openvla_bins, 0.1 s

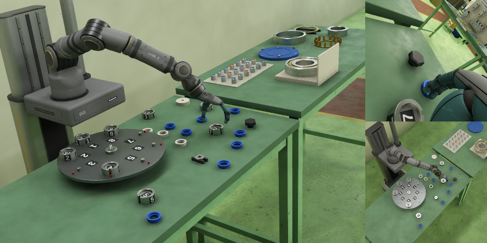R 116 -7 1779, 9 91 41, 97 2 -25, 68, tips 12 -1 105, 20 79 106, 5 79 105. Base. Camera 783, -9 -91 -41

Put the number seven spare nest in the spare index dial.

128 128 128 128 128 128 215 128 128 128 128 128 128 128 128 128 128 128 128
